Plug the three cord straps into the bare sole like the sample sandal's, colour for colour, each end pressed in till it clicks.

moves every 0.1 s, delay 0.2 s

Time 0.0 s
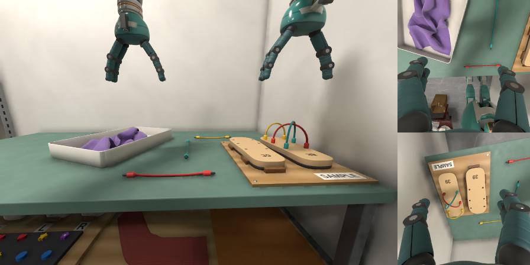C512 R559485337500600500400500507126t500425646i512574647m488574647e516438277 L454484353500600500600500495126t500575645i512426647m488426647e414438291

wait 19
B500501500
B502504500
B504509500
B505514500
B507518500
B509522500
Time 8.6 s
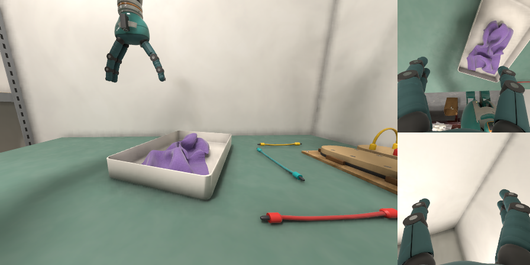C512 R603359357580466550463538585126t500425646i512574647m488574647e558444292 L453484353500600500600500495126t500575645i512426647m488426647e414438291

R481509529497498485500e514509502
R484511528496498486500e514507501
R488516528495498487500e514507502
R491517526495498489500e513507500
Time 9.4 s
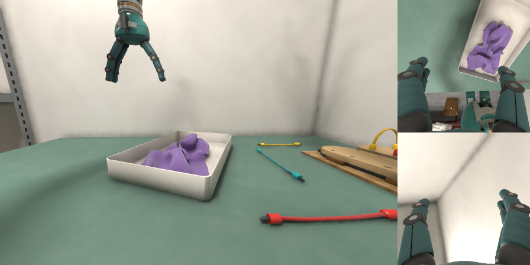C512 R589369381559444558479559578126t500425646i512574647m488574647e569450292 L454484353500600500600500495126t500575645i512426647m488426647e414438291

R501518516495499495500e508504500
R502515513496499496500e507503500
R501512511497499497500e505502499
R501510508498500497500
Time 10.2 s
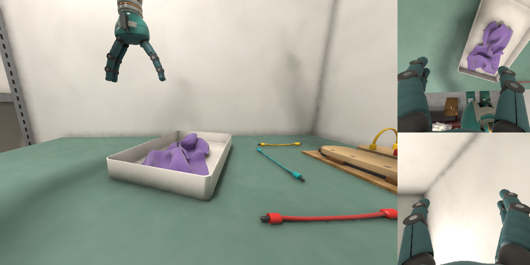C512 R590381391552444564485568572126t500425646i512574647m488574647e575453292 L454484353500600500600500495126t500575645i512426647m488426647e414438291

R500499500
hold
hold
R498498500500499498500
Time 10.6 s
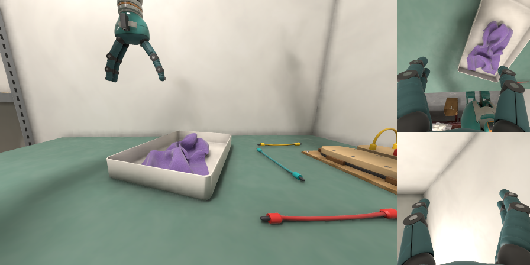C512 R590381391551444565485569571126t500425646i512574647m488574647e575454292 L454484353500600500600500495126t500575645i512426647m488426647e414438291

R494494500501498493500
R489491499501496488500
R483490499501494482500
R476492499500493476500e524504493
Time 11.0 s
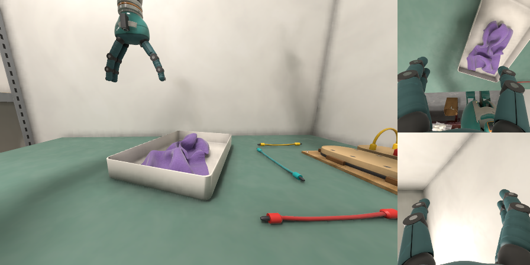C512 R588379391546440565488569571126t500425646i512574647m488574647e576454292 L454484353500600500600500495126t500575645i512426647m488426647e414438291

R468499500498492471500e527503492
R461509500496490467500e530504490
R457525501493489464500e532507488
R455543502489489462500e534507484
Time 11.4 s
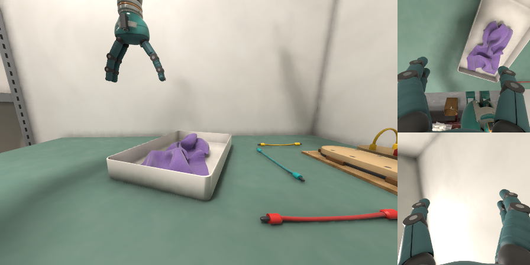C512 R575377391514430570507571570126t500425646i512574647m488574647e585456290 L454484353500600500600500495126t500575645i512426647m488426647e414438291

R457562501486489460500e534507482
R464579498483489460500
R473593494481489461500
R483603489479490463500
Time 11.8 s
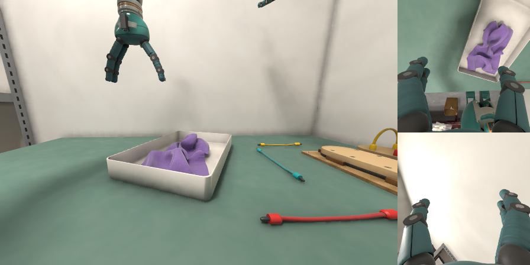C512 R556399392466450580537571560126t500425646i512574647m488574647e599459284 L454484353500600500600500495126t500575645i512426647m488426647e414438291

R494604484478491466500e527506478
R504600478478492469500
R511590475479493473500
R514575475481495478500
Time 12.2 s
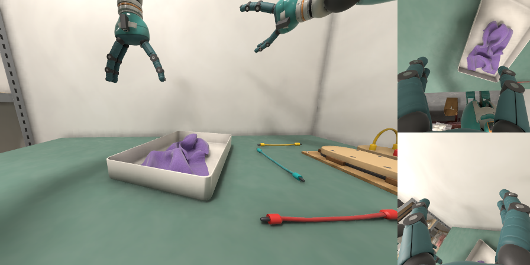C512 R549444387441501581565560546126t500425646i512574647m488574647e612460274 L454484353500600500600500495126t500575645i512426647m488426647e414438291

R514560478485496483500
R511542482489497488500
R507523489494498494500
R502509496497499498500
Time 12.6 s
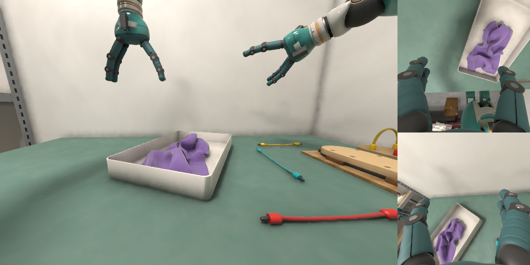C512 R555475376442538572578550537126t500425646i512574647m488574647e619462267 L454484353500600500600500495126t500575645i512426647m488426647e414438291

hold
hold
hold
hold
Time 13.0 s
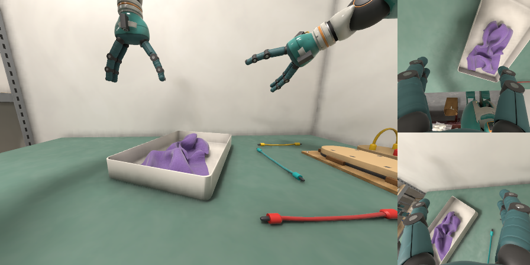C512 R556479374442543570580548536126t500425646i512574647m488574647e620462266 L454484353500600500600500495126t500575645i512426647m488426647e414438291

hold
R501502484499491491500t500508500i500492500m500492500 L480510503t500492500i500509500m500509500
R502504468497482482500t500512500i500488500m500488500 L461519507500501500500t500488500i500512500m500512500
R501505462496479478500t500511500i500489500m500489500 L451524508500502500500t500489500i500511500m500511500
R500505462496478478500t500509499i500490499m500490499 L452523508500503500500t500491499i500511499m500511499
R501506462496478478500t500507500i500489500m500489500e498485499 L453523509500504500500t500493500i500511500m500511500
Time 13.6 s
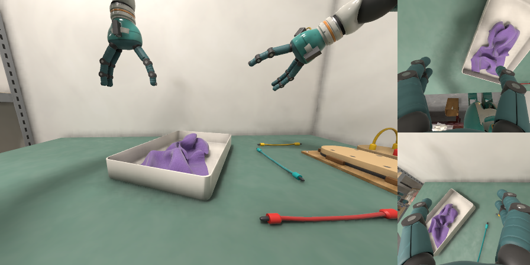C512 R557480367440552561580539545118t500432646i512567647m488567647e621461264 L445488355500600500600500495117t500568646i512434647m488434647e409440290

R501505462496478478500t500506500i500489500m500489500 L454523509500505500500t500494500i500511500m500511500
R500505462495478478500t500506500i500488500m500488500 L454523508500506500500t500494500i500512500m500512500
R500506463495478478500t500507500i500489498m500489498 L453523508500506500500t500493500i500512497m500512497
R500507463495478478500t500507499i500489493m500489493 L453523508500506500500t500492500i500512493m500512493
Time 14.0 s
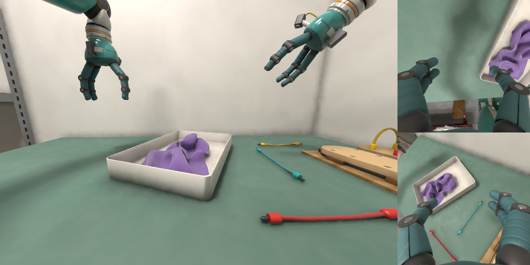C512 R557483350444574538570517569095t500442646i512554647m488554647e621456262 L425498358500600500599500489094t500558646i512447647m488447647e401446288

R500507462495478478500t500508499i500488487m500488487 L454524508500506500500t500492500i500513487m500513487
R500506461495478478500t500508498i500488486m500488486 L453524508501506500500t500491498i500512487m500512487
R499506462496478478500t500509495i500489490m500489490 L455522508501506500500t500491494i500510490m500510490
R499507462496478478500t500509491i500489495m500489495e493488503 L465517506500504500500t500491491i500510496m500510496
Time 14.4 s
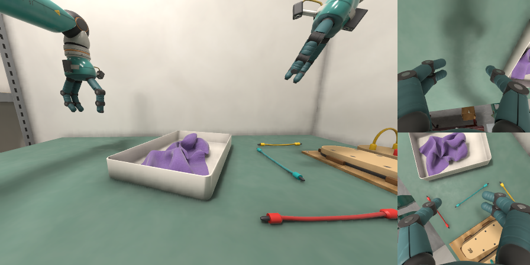C512 R558486333463591517548503588071t500450645i512539641m488539641e619452263 L405508361500600499598499480070t500550646i512463640m488463640e396453288

R500507463496479479500t500511488i500490499m500490499 L478512505500503501500t500490488i500509499m500509499
R500505471496483484500t500511489i500495500m500495500 L489506503t500489489i500505500m500505500
R500504481497489489500t500510493i500495500m500495500 Lt500490492i500505499m500505499
R499502491498495495500t500507497 Lt500493496
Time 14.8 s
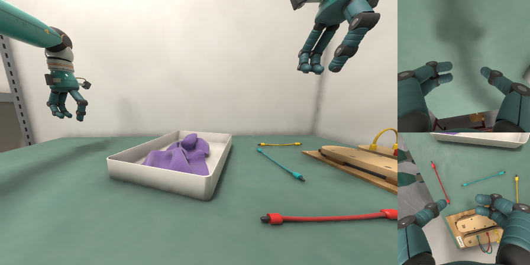C512 R558489316490599504517498599046t500462637i512525631m488525631e617447265 L389516364501600500596499473045t500538637i512475631m488475631e398459290

Rt500506499 Lt500494499
R500500500500500500500t500505500 Lt500495500i500501500m500501500
Rt500504499 Lt500495500
R500500500500500500500t500507497i500496498m500496498 Lt500492497i500504498m500504498
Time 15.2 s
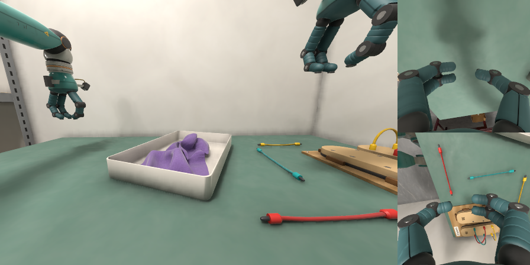C512 R558490311500600500507500600031t500473630i512521631m488521631e615447266 L388516364500600500596500473031t500527629i512479630m488479630e398460290

Rt500501499i500498499m500498499 Lt500499500i500501500m500501500
Rt500505498i500495498m500495498 Lt500494498i500506498m500506498
Rt500500502i500502501m500502501 Lt500501501i500498501m500498501
Ri500502501m500502501 Lt500500501i500498501m500498501
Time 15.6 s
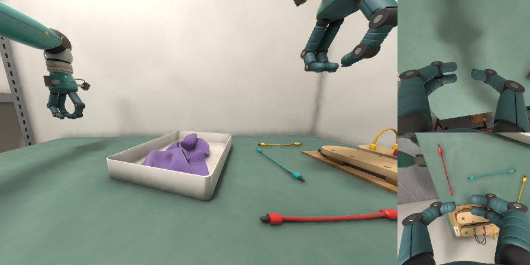C512 R558490311500600500506500600022t500479628i512518630m488518630e615447266 L388516364500600500596500473021t500520628i512482629m488482629e398460290

Re499492497
Re498485494 Lt500501501
Re499482491
Re497484493
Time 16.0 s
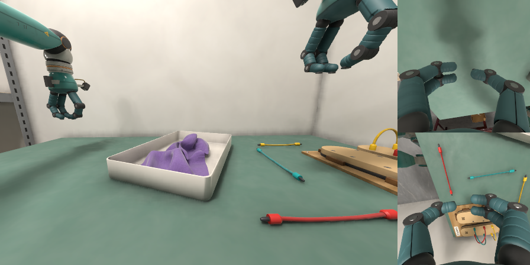C512 R558490311500600500507500600023t500479630i512519630m488519630e615446265 L388516364500600500596500473023t500520629i512480630m488480630e398460290

Re496481492
Re496483493
Re495484494
Re495485494
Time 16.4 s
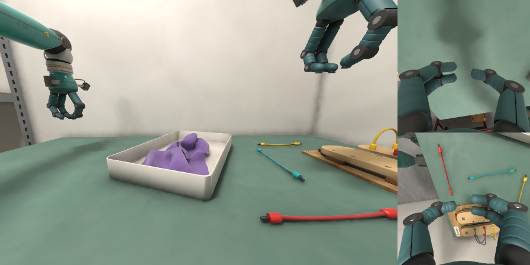C512 R558490311500600500507500600024t500479630i512520630m488520630e614438262 L388516364500600500596500473023t500521629i512480630m488480630e398460290

hold
hold
hold
hold
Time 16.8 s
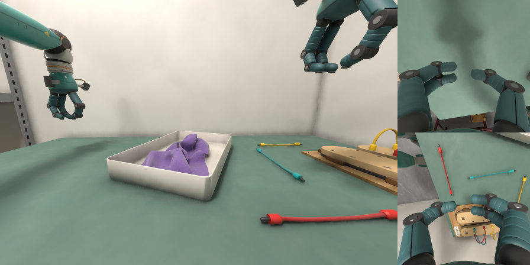C512 R558490311500600500507500600024t500479630i512520630m488520630e612432260 L389516364500600500596500473023t500521629i512480630m488480630e398460290

B500500499
B500500494
B500500485
B500500474
B500500464
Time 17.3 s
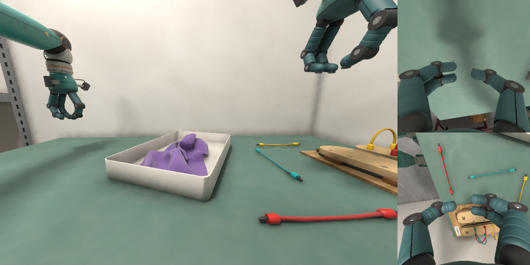C512 R558490311500600500507500600024t500479630i512520630m488520630e612432260 L388516364500600500596500473023t500521629i512480630m488480630e398460290

B500499454
B500499446
B500500439
B499500432
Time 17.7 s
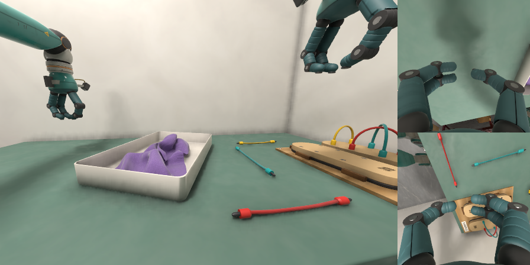C512 R558490311500600500507500600024t500479630i512520630m488520630e611432262 L389516364500600500596500473023t500521629i512480630m488480630e396460288

B499500426
B500499423
B500499421
B500499420
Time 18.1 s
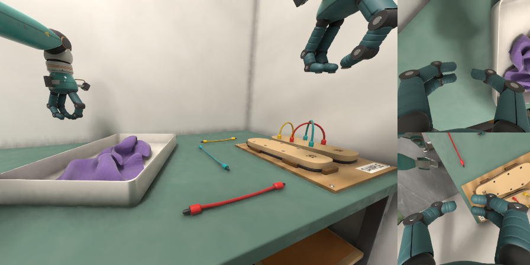C512 R558490311500600500507500600024t500479630i512520630m488520630e610432263 L389516364500600500596500473023t500521629i512480630m488480630e396460288

B500500419
B499500421
B499500424
B500499429
